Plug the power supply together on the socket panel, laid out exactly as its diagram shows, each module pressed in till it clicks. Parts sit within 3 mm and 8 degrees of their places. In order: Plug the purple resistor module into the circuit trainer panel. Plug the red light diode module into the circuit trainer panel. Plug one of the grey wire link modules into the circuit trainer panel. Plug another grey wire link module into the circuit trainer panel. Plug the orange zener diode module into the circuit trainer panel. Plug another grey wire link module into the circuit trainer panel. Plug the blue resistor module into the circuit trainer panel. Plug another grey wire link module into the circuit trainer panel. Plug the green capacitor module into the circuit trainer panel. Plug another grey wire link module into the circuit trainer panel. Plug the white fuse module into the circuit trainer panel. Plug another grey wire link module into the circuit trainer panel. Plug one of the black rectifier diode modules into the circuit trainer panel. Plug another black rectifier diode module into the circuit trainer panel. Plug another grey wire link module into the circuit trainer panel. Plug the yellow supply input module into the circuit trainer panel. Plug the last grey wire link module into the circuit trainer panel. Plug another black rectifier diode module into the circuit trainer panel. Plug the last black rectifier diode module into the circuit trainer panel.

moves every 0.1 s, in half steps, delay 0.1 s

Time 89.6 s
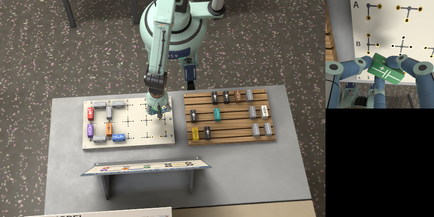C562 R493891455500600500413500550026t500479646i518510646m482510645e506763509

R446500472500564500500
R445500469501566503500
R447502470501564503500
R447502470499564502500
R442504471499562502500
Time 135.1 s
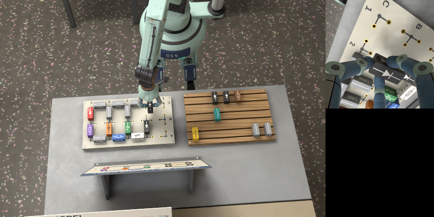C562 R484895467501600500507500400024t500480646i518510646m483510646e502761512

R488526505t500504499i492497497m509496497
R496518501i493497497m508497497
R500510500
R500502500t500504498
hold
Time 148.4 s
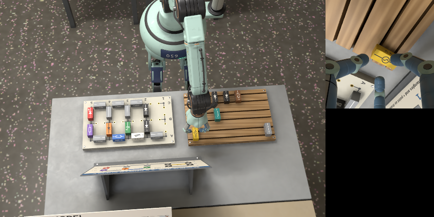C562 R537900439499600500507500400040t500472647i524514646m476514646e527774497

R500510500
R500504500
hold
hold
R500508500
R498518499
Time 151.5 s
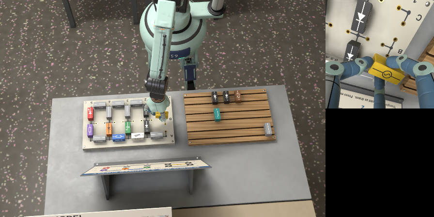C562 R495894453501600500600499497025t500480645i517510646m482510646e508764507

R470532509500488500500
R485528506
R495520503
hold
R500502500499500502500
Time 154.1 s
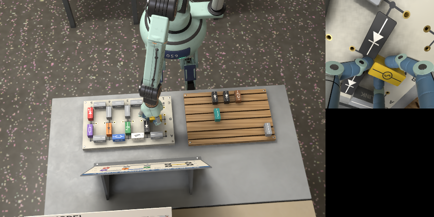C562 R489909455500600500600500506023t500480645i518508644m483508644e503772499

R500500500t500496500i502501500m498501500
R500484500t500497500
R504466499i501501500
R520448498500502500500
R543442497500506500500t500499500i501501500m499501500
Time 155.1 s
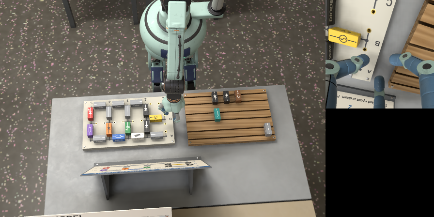C562 R519894452499600500596501474039t500472647i524513646m476513646e518764507

R627500491500550500500t500499500m499501500
R625502490500550500500i501501500
R625502490501552498500
R625500490499550497500
R627500491499550497500
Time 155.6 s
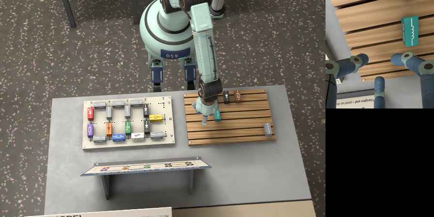C562 R554894449499600500573501432041t500471647i525514646m475514646e534768505

R627500491499550497500
R627502491500550500500
R625502490500550500500
R627502491501552498500
R623502490499550497500
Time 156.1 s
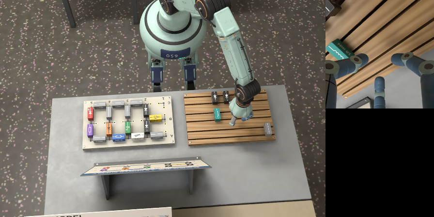C562 R589894447499600500534501406042t500471647i525514646m475514646e551777502

R621502489499546497500
R608508491499532497500
R590516494500520500500
R564522496500510500500
R541524497
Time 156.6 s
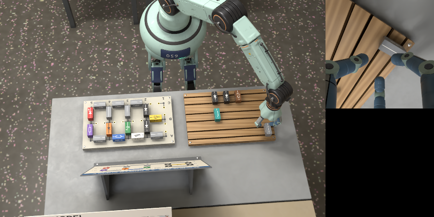C562 R614897445499600501507501400042t500471647i525514646m475514646e564790501

R521522499499500497500
R507518498
R503512499
hold
R500500500
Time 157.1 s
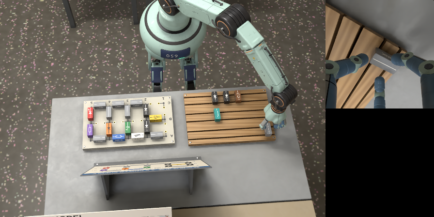C562 R619901444500600500507500400042t500471647i525514646m475514646e568796500

hold
hold
R498508499
R498518499500502500500
R500524500
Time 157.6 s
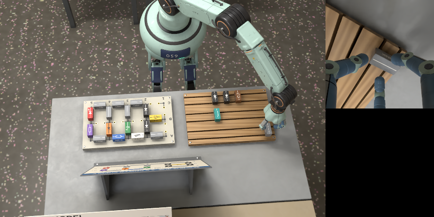C562 R619902444500600500507500400042t500471647i525514646m475514646e568796500

R500524500t500506500i495497500m505497500
R500522500t500511500i490494500m510494500
R500518500t500504500i497498500m503499500
Rt500505498i494497498m506497498
Rt500507497i491495496m509495496
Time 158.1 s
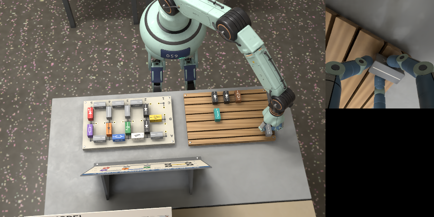C562 R619908444500600500506500400028t500478647i519511647m481511647e569799498

Rt500509496i489494495m511494495
R500498500
R500484500
R498468499t500506498
R487448502500498500500
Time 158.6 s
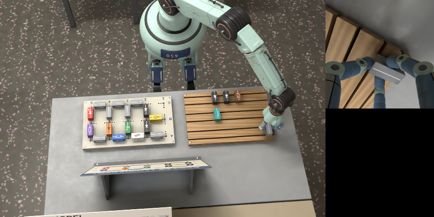C562 R618904444500600500506500400024t500481645i518510646m482510646e568797499

R470436507500496500500
R438438516500484500500
R407452522500472500500
R389472525502462501500
R382490527502456501500
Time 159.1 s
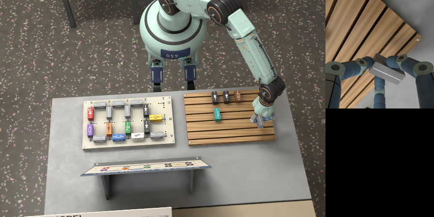C562 R602891448501600499522499402024t500480646i518510646m482510646e559782503

R381500529502454501500
R381502529501454503500
R379500528501454503500
R379500528500454500500
R379500528500454500500
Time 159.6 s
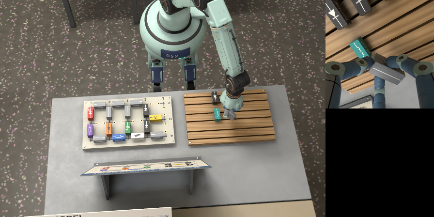C562 R567891456501600499564499423024t500480646i518510646m482510646e538765510

R379500528501452503500
R381500529501452503500
R382500527502454501500
R380500526500454500500
R380500526499454502500
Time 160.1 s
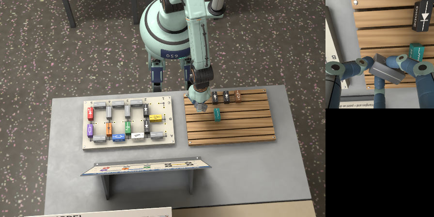C562 R534891464501600500591499459024t500480646i518510646m482510646e523758515

R382500527499454502500
R384500527501454503500
R382500527501456503500
R384504525499460502500
R398516522499470502500
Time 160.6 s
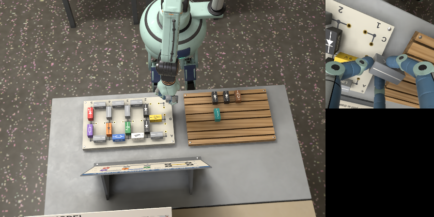C562 R502891472501600500600499499024t500480646i518510646m482510646e511756519

R419526518501484503500
R444534511501492503500
R469532505
R485528501
R496520501
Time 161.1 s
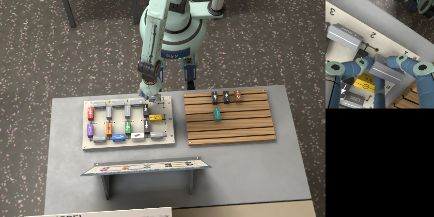C562 R488899476500600500600500508024t500480646i518510646m482510646e504759515

hold
R500502500
hold
hold
R500510500500502500500t500512495i483492492m517492492
R501518498t500518491i476488485m525487485
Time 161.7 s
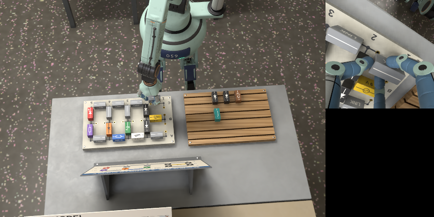C562 R488900476500600500600500507024t500480646i518510646m482510646e504761513

R501520498500502500500t500518491i475487485
R501516498
R500516500t500517491
R500516500m525487485
R500520500
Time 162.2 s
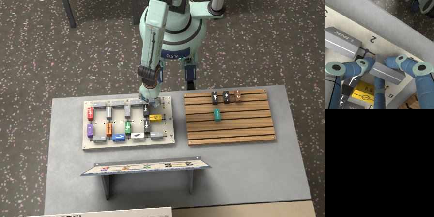C562 R488906475500600500600500506022t500482645i517509645m483509645e502764508

R504526501
R506528502
R508532502
R506524500t500518491i476488486m523488486
hold
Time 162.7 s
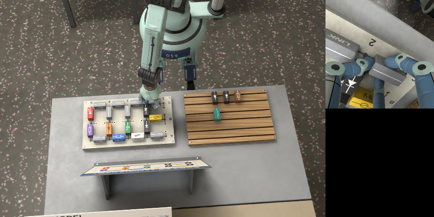C562 R488909475500600499600500506021t500482645i517508644m484508644e502766506

hold
R502514501
R498506499t500514494i482492491m518492491
R498504499t500505498i493497497m506497497
R500504500t500498500i501500500m499500500
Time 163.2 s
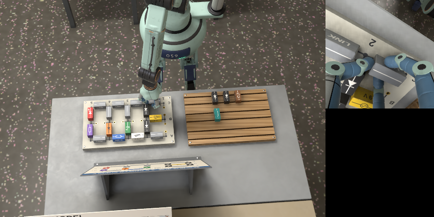C562 R488909475499600500600501506021t500482645i517507644m483507644e502766506

Rt500496500i502501500m498501500
R501500498t500496500i503501500m498501500
R500486500t500497500
R502470501m499501500
R514454502500504500500i501501500m498501500
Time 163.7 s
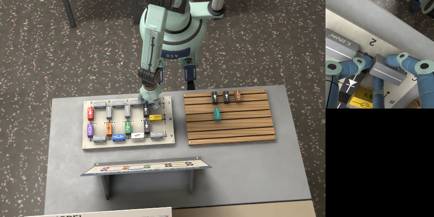C562 R488908475500600500600500506028t500477645i521508645m481508645e502765507

R530444504500510500500t500498501i501503501m497503501
R556452508500528500500t500497501i502504501m497504501
R577464510501550498500t500497501i502504501
R585480511503560499500t500497501m498503501
R589492512502562501500
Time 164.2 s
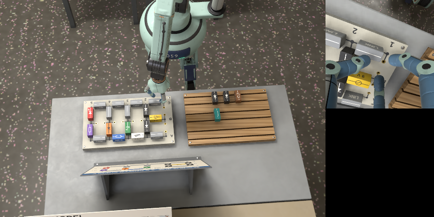C562 R502895477500600500598500479036t500474646i523512646m478512645e512756519

R591500513500562500500i501501501m499501501
R591502513500564500500
R589500512501564498500
R589500512501562498500
R589502512501562498500
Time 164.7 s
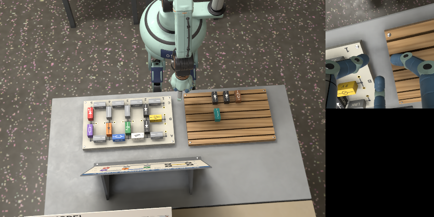C562 R526894480499600500569500427039t500473646i524514647m476514647e522755520

R589502512500562500500
R591502511498564499500
R589504510499562497500
R585510511501550498500
R573518509501534498500
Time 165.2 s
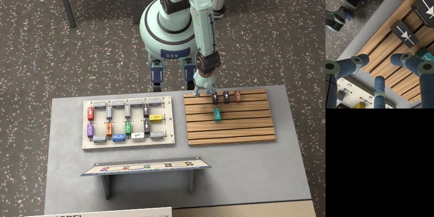C562 R549895483499600499523500403039t500473646i524514647m476514647e530756521

R554522507501518498500
R534524505
R516520501
R506516500
R502510501
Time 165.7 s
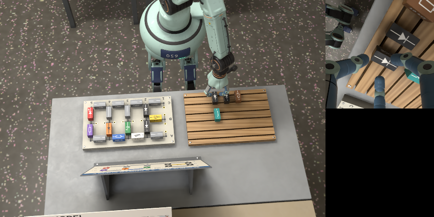C562 R562900484500600500507500400039t500473646i524514647m476514647e538760517

hold
hold
hold
R500508500
R500518500
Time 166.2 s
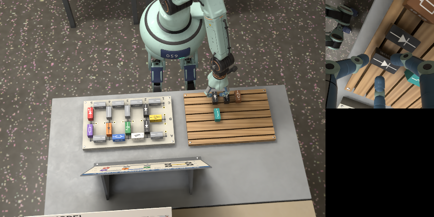C562 R562902484500600500507500400039t500473646i524514647m476514647e539762515

R500524500
R500526500t500506500i494497500m505497500
R500522500t500501499i497499499m502499499
R500516500t500505498i493496497m507496497
Rt500504500i495497500m504498500
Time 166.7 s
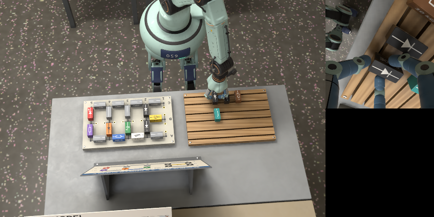C562 R562908484500600500507500400031t500476646i520512646m480512646e542765511

Rt500502501i497498501m502499501
R500500500t500497501i502501501m498501501
R500498500t500500499i497499498m503499498
R500486500t500505498i493496496m507496497
R498468499t500508497i490495495m510495496
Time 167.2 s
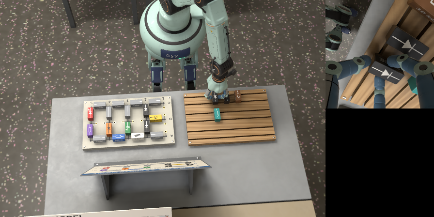C562 R562908484500600500507500400029t500477646i519510646m481511646e542765511

R487448494t500506498
R474434483t500506498i490495496m510495496
R447440464
R419456446
R402478439
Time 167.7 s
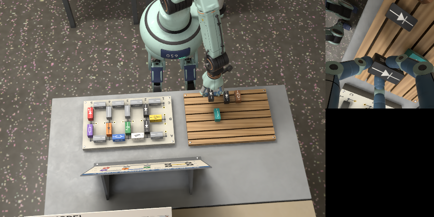C562 R550892477500600500507500400025t500479645i518509646m482510646e530757520

R399492436
R396500432
R394502432
R396504432
R399506436
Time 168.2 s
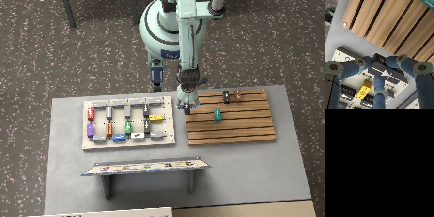C562 R524891461501600501507500400025t500479646i518509646m482510646e521759514

R411514444
R427524453
R450532467
R470534482
R486528491
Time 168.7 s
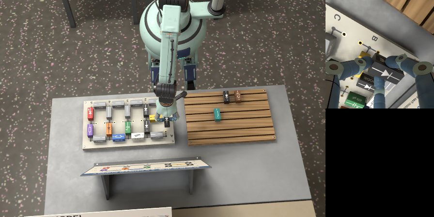C562 R504897449500600501507501400025t500479646i518509646m482510646e512766504

R497518497498500499500
R500510500
hold
hold
hold
R501508498t500511495i484493492m516492492
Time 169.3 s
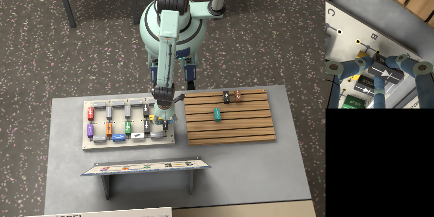C562 R503900448500600500507500400025t500479646i518509646m482510646e511769501

R501516496t500518491i476488485m524488485
R501518498t500518491i475488485m525488485
R500516500
R502516501
R502516501
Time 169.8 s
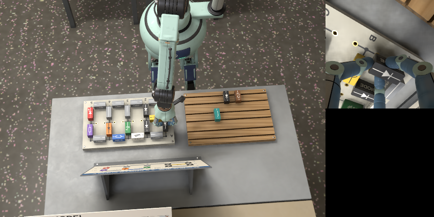C562 R504905448500600500507500400023t500481645i517509645m483510645e511772499

R501520498
R501526496
R501530496
R500530494
R500524494i477488486m523488486
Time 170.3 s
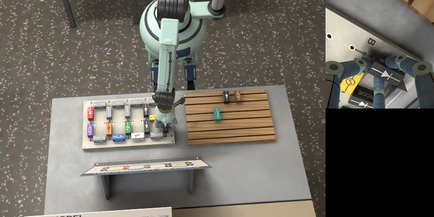C562 R504909448500600500507500400022t500480645i517508644m483508644e510774496

hold
hold
R501514498
R499506502t500514494i482492491m517492491
R499506502t500505498i494497497m506497497
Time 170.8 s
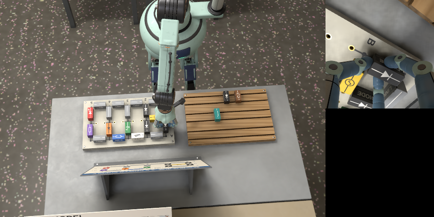C562 R504909448500600500507500400022t500479645i517507644m483507644e510774496

R499504502t500499500i501500500m499500500
Rt500496500i502501500m498501500
R500500500t500496500i502501500m498501500
R500486500
R502468501t500499500i501501500m499501500
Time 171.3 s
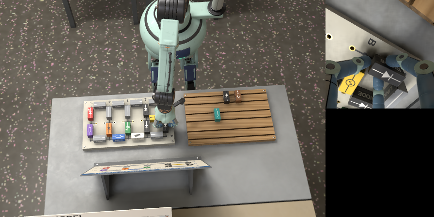C562 R504908448500600500507500400029t500476645i520509645m480509644e510774497

R515452507t500501500
R532444517t500499501i503503501m498502501
R561452532t500497501i504504501m497504501
R586466547t500496502m496504502
R598482553t500497501i503503501
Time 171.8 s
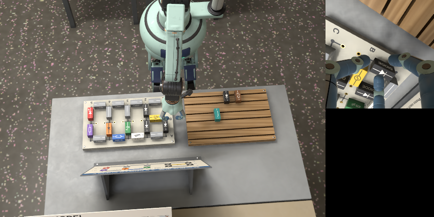C562 R517895455500600499507499400037t500473646i523512646m477512645e517763508

R602496554m498502501
R604500555
R605500557
R603500557
R604502555
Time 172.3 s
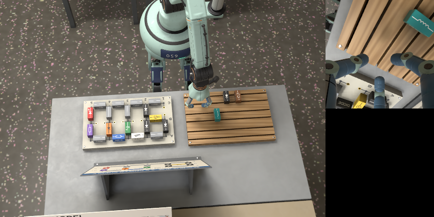C562 R543895468500600499507499400041t500472646i525514646m476514646e527760514

R602502554502500501500
R600504554
R588510547
R574516539
R553520526
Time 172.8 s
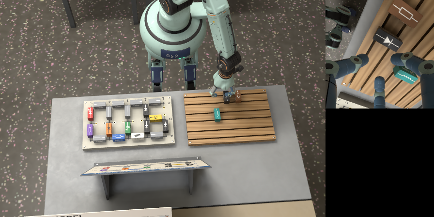C562 R569896482499600500507500400041t500472646i525514646m476514646e539760518

R532524517
R516522509
R505516504
R500510500
R500504500
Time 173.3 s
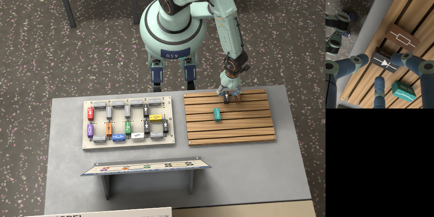C562 R575901485500600500507500400041t500472646i525514646m476514646e546763516

hold
hold
R501508498
R501518498
R500524500
R500526500t500505500i495498500m505498500
